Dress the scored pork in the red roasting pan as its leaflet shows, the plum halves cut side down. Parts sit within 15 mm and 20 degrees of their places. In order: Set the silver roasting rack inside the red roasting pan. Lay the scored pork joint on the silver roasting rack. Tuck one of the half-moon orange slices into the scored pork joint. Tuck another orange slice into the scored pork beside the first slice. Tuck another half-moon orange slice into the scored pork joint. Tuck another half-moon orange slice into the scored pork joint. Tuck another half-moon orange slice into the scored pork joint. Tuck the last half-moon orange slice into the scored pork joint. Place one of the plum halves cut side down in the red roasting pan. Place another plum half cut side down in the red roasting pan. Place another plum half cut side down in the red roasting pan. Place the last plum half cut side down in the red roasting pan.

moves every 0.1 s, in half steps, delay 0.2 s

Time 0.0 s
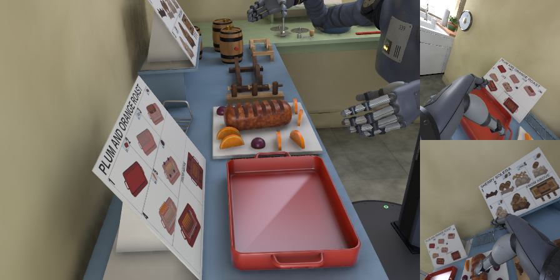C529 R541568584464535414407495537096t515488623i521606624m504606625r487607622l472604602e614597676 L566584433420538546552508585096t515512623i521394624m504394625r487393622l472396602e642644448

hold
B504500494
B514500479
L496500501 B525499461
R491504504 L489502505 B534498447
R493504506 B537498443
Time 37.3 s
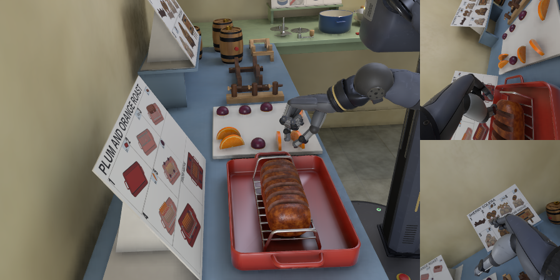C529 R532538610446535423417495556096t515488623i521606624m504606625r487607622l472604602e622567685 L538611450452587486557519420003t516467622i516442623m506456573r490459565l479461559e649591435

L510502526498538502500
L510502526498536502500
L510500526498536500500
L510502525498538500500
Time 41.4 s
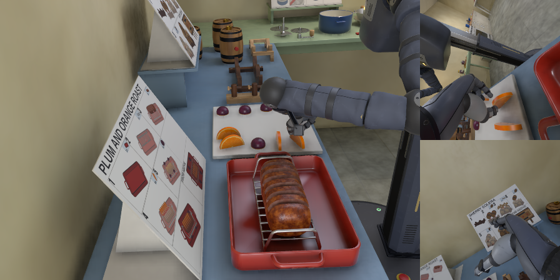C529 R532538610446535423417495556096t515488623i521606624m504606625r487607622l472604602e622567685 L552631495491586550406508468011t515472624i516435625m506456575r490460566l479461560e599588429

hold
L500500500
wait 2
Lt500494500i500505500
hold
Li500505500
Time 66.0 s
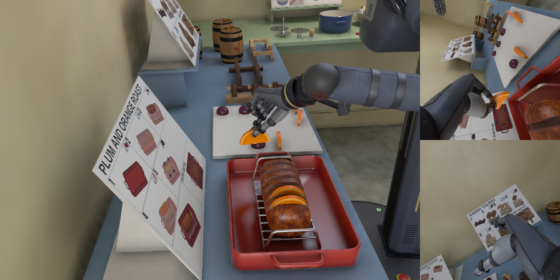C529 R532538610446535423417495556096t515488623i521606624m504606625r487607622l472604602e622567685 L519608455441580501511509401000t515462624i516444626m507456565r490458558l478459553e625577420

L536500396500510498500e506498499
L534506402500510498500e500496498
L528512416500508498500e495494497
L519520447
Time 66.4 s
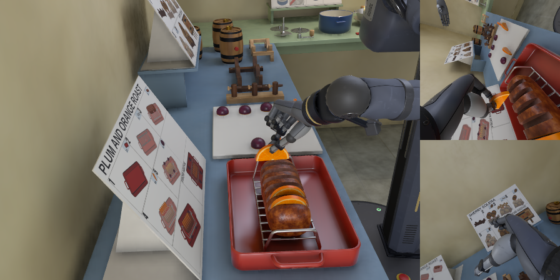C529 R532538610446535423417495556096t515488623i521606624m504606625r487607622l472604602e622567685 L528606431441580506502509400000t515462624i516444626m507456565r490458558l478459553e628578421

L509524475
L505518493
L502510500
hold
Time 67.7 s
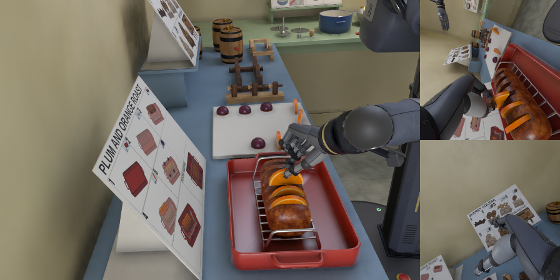C529 R532538610446535423417495556096t515488623i521606624m504606625r487607622l472604602e622567685 L531613420442581509499510400000t515462624i516444626m507456565r490458558l478459553e627578421

L500512500
L500512500
L500510500
L500510500
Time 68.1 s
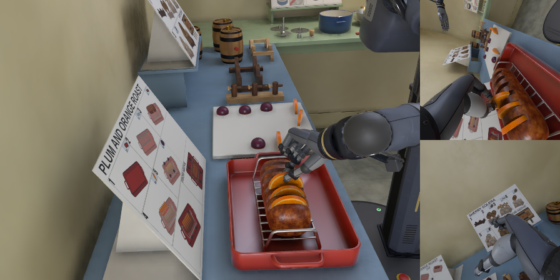C529 R532538610446535423417495556096t515488623i521606624m504606625r487607622l472604602e622567685 L531615420442581509499511401000t515462624i516444626m507456565r490458558l478459553e627579421

L500512500
L500512500
L500508500
hold
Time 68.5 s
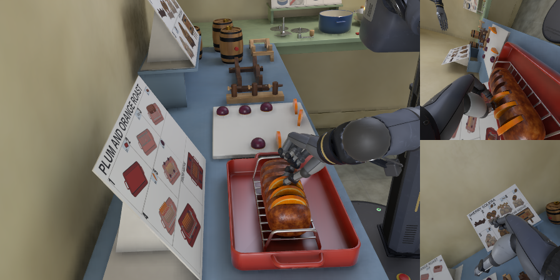C529 R532538610446535423417495556096t515488623i521606624m504606625r487607622l472604602e622567685 L531618420442581509499511401000t515462624i516444626m507456565r490458558l478459553e627580422

hold
hold
hold
hold
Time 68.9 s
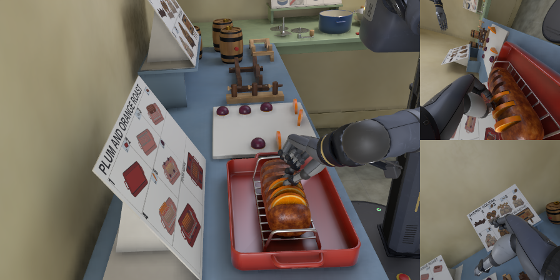C529 R532538610446535423417495556096t515488623i521606624m504606625r487607622l472604602e622567685 L531618420442581509499511401000t515462624i516444626m507456565r490458558l478459553e626580422

hold
hold
hold
Lt502494499i501507498
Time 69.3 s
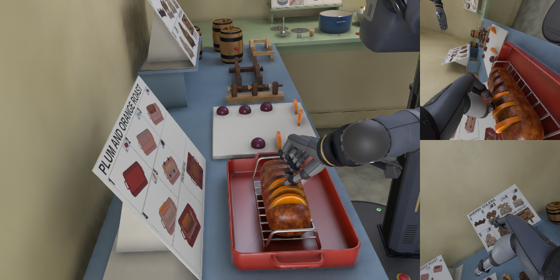C529 R532538610446535423417495556096t515488623i521606624m504606625r487607622l472604602e622567685 L531618420442581509499511401000t515462624i516444626m507456565r490458558l478459553e626580422

Lt500498499i500503499
Lt500501500i500499500
Lt500502500i500498500
Lt500503500i500496500
Lt500504500i499496500
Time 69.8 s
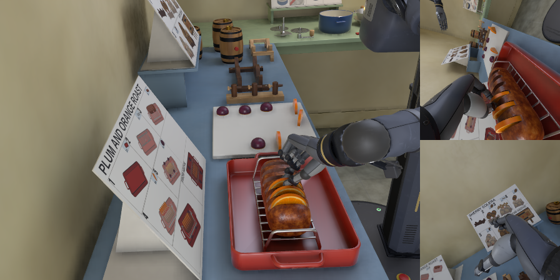C529 R532538610446535423417495556096t515488623i521606624m504606625r487607622l472604602e622567685 L531618420442581509499511401000t515464625i516442626m507456565r490458558l478459553e626580422

Lt500505500i499496500m500500502r500501503l500501502
Lm500500504r500501504l500501504
Lt500503500
Ll501501504
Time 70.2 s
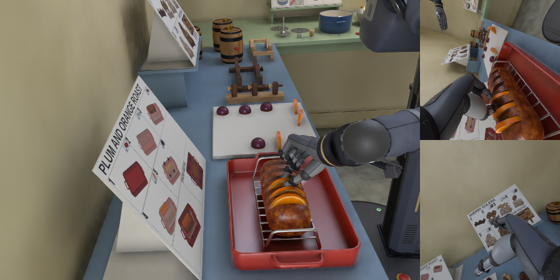C529 R532538610446535423417495556096t515488623i521606624m504606625r487607622l472604602e622567685 L531618420442581509499511401005t515468624i515438626m507456566r490459560l478459554e626580422

Lt500502500m499500502r500500502l501501503
L500502502m499500502l501501503
Lt500502500r500500502
L500500502m500500502r500500502
Lm500500502r500500502
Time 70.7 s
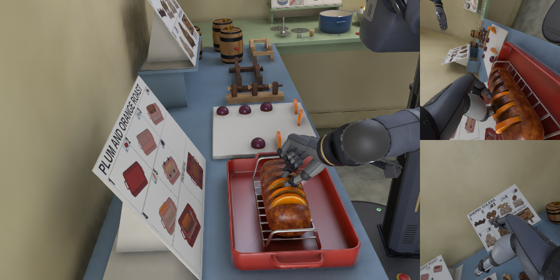C529 R532538610446535423417495556096t515488623i521606624m504606625r487607622l472604602e622567685 L531618421442581509499510401007t515468624i515437626m506456569r490459563l479461559e627580422

L500488500t501501500m500500502
L498476502m500500502r500500501e505490497
L491468523500494502500t500499500m500500502e510492498
L484470547500488500500m500500502
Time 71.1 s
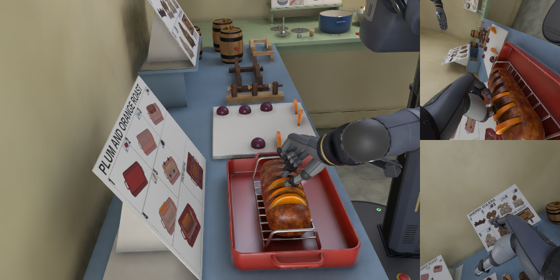C529 R532538610446535423417495556096t515488623i521606624m504606625r487607622l472604602e622567685 L531618421442581509499511401008t515470624i515437626m506456572r490459565l479461560e627580422

L479480560500478500500
L475490563500468500500
L475496563500464500500
L477500562500462500500
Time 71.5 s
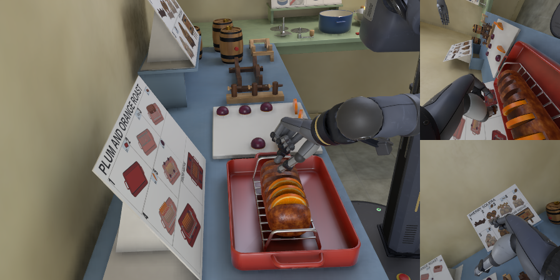C529 R532538610446535423417495556096t515488623i521606624m504606625r487607622l472604602e622567685 L527612430441581502511510401007t515469624i515437626m506456574r490459566l479461560e631581423

L479502562498462500500e516492498
L481504564500464500500e511486493
L484502565500464500500
L488502564500464500500
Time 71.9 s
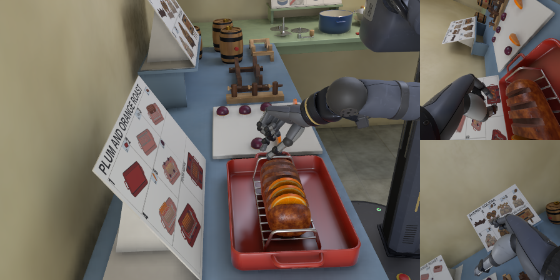C529 R532538610446535423417495556096t515488623i521606624m504606625r487607622l472604602e622567685 L522612443444581485538509408007t515469624i515437626m506456574r490459566l479461560e634580423

L494502565500464502500
L498502566500462502500e481554525
L504502565500462500500e474574539
L508502562500462500500
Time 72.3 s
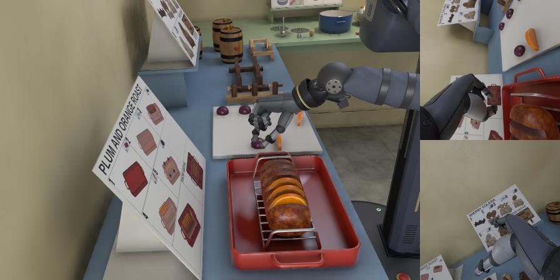C529 R532538610446535423417495556096t515488623i521606624m504606625r487607622l472604602e622567685 L520613457449581470561509421007t515469624i515437626m506456574r490459566l479461560e631584424

L512502561500462500500
L515502560500462500500
L521502559498462500500
L525502556498462500500
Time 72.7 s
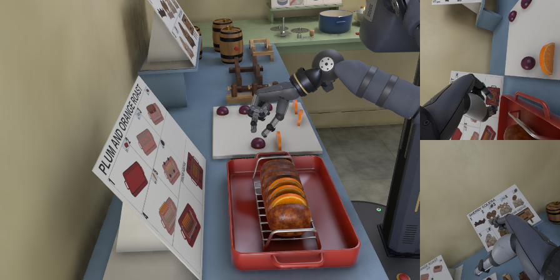C529 R532538610446535423417495556096t515488623i521606624m504606625r487607622l472604602e622567685 L522613468458581459578509438007t515469624i515437626m506456574r490459566l479461560e626596432

L528502553498464500500
L530504553500464500500
L530504553500462500500
L530506553500462500500
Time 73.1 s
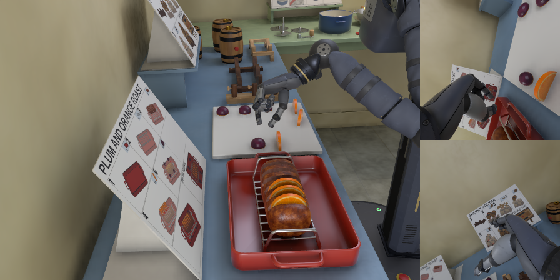C529 R532538610446535423417495556096t515488623i521606624m504606625r487607622l472604602e622567685 L528614480471581449592509462007t515469624i515437626m506456574r490459566l479461560e617611447

L531510557498466498500e485540598
L533516558498472498500e510538608
L526520541500482500500e530528588
L515524521e532514542
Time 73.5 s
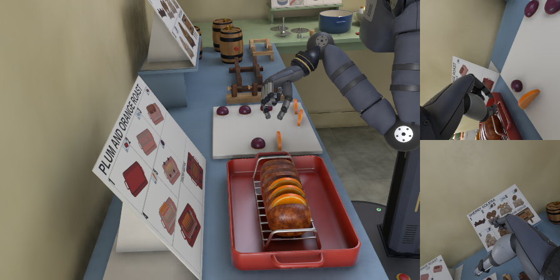C529 R532538610446535423417495556096t515488623i521606624m504606625r487607622l472604602e622567685 L536616494487581442599509490007t515469624i515437626m506456574r490459566l479461560e613623473

L505518505e519502510
L502510500
hold
hold
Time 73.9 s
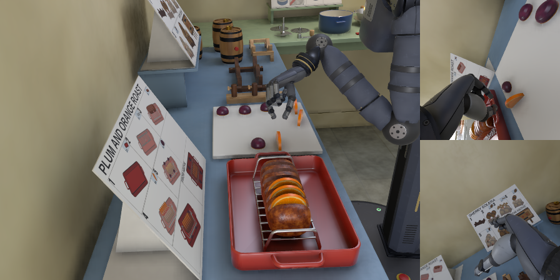C529 R532538611446535423417495556096t515488623i521606624m504606625r487607622l472604602e622567685 L539619498490581442599509496007t515469624i515437626m506456574r490459566l479461560e617625479

hold
L499514496498500498500t500503500i500497499
L498532492
L500546490
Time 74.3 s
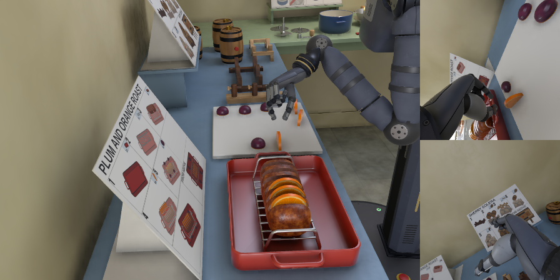C529 R532538610446535423417495556096t515488623i521606624m504606625r487607622l472604602e622567685 L539620498490581442599509496007t515469624i515437626m506456574r490459566l479461560e617625479

L501550494
L502542498500500500500
L502528500
L500514500
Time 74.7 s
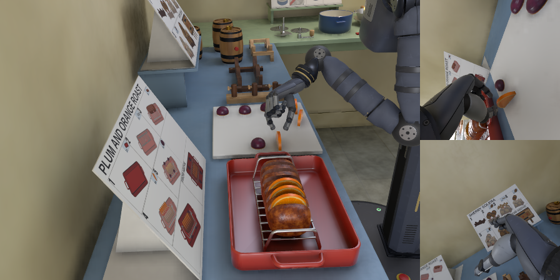C529 R532538610446535423417495556096t515488623i521606624m504606625r487607622l472604602e622567685 L539630497491580441600508496011t515472624i515435625m506456574r490459566l479461560e624624475

L500506500
hold
L500500500
hold
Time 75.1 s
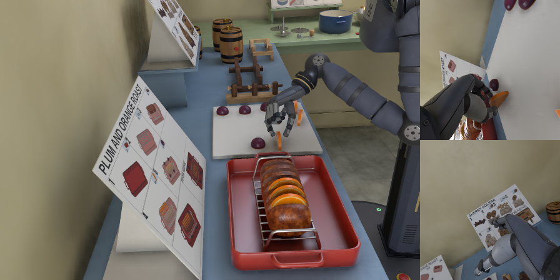C529 R532538610446535423417495556096t515488623i521606624m504606625r487607622l472604602e622567685 L539632497491580441600508496011t515472624i515435625m506456574r490459566l479461560e625623475

hold
Lt500495500i500503500
hold
Lt500495500i500503500
Lt500496500i500504500
Lt500496500
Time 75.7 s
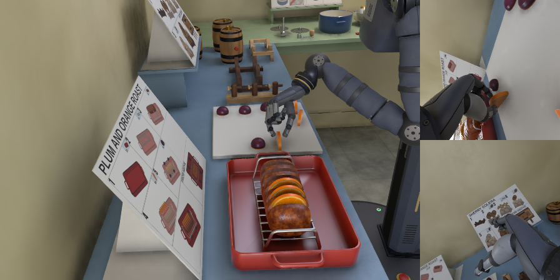C529 R532538610446535423417495556096t515488623i521606624m504606625r487607622l472604602e622567685 L539633497491580441600508496007t515468624i515437625m506456574r490459566l479461560e625623475

Li500504500
Lt500496500i500504500
Lt500496500i500504500
Lt500496500i501504500
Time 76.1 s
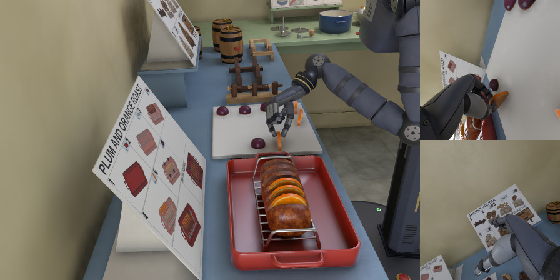C529 R532538610446535423417495556096t515488623i521606624m504606625r487607622l472604602e622567685 L539632497491580441600508496001t515464624i516441625m506456574r490459566l479461560e625623475

Lt500497499i500503499
Lt501494497i501507497m500500497r500500497l500500497
hold
L500494500t501492498i501508498m500500497
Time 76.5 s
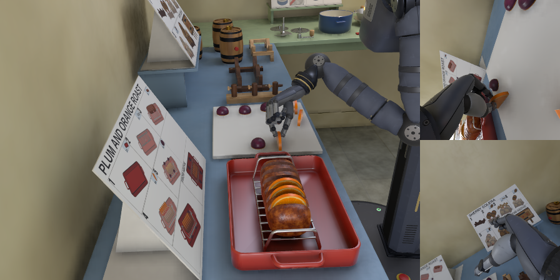C529 R532538610446535423417495556096t515488623i521606624m504606625r487607622l472604602e622567685 L539632497491580441600508496000t515462625i516442626m506456574r490459566l479461560e625623475

L500482500m500500497r500500497l501499498
L497462497m500500497l501499498
L494444491m500500497r499500497l501499498
L485438477500508498500m500500497r499500497l500500498e462496486
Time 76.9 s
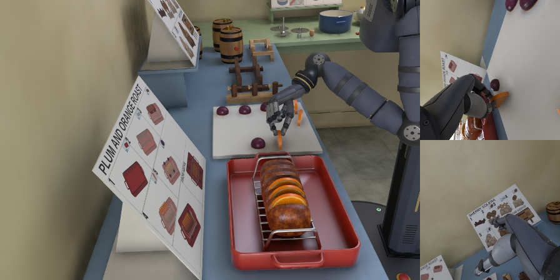C529 R532538610446535423417495556096t515488623i521606624m504606625r487607622l472604602e622567685 L539631497491580441600508496000t515462624i516444625m506456571r491460562l479461557e624624475

L472448457500522498500e468486450
L467462446500532500500m500500497r500499498l500500498
L467474446502536500500
L470482449500538500500
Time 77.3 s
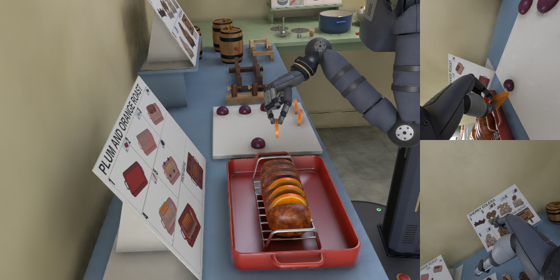C529 R532538611446535423417495556096t515488623i521606624m504606625r487607622l472604602e622567685 L534618490485580442599508485000t515462625i516444626m506456567r490460559l479460554e617621467

L471486451500538502500
L471490451500538500500
L472492449502538500500
L476492446502538500500
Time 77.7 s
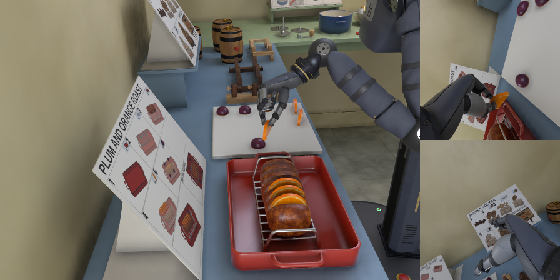C529 R532538610446535423417495556096t515488623i521606624m504606625r487607622l472604602e622567685 L528615481472580447592508462000t515462625i516444626m506456565r490459558l479460553e619615454

L479490443502538500500
L485490442502538500500
L489490441500538500500
L495490440500538500500
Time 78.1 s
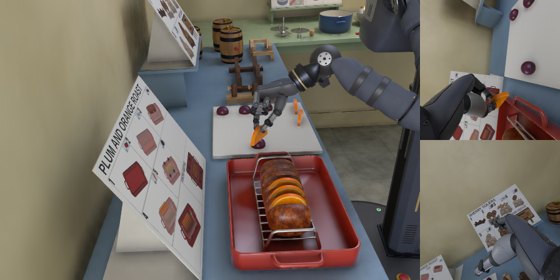C529 R532538610446535423417495556096t515488623i521606624m504606625r487607622l472604602e622567685 L522613469459581458578507438000t515462625i516444626m506456565r490459558l479460553e624600436

L501490440502538500500
L507488439502538500500e527444474
L511488440502538500500e520470487
L516490441500538500500e514490497
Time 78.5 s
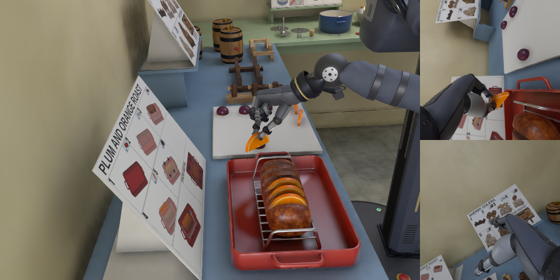C529 R532538610446535423417495556096t515488623i521606624m504606625r487607622l472604602e622567685 L521610455448581473554507416000t515462625i516444626m506456565r490459558l479460553e632580423

L520490442500540500500e508500500
L524490443500540500500e498500500
L524492443500538500500e489498496
L526496441500536500500e484494493
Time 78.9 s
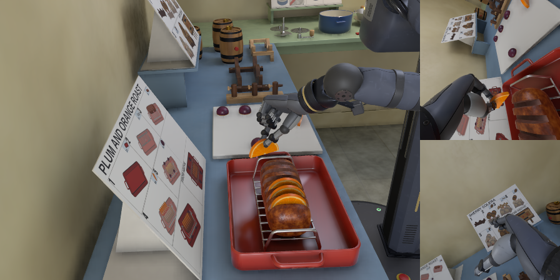C529 R532538610446535423417495556096t515488623i521606624m504606625r487607622l472604602e622567685 L524608443442581489529508404000t515462625i516444626m506456565r490459558l479460553e634579422

L529500436500534500500
L525508445500526500500
L513518468
L506522488500504498500
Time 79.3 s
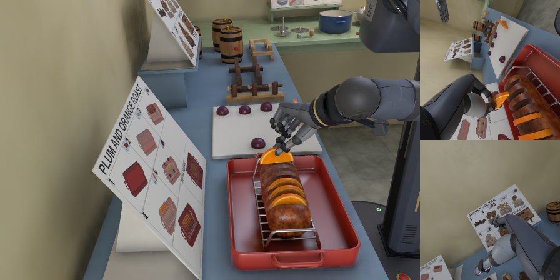C529 R532538610446535423417495556096t515488623i521606624m504606625r487607622l472604602e622567685 L530607430441580505503509400000t515462625i516444626m506456565r490459558l479460553e631578421

L503514497
hold
L500502500
hold
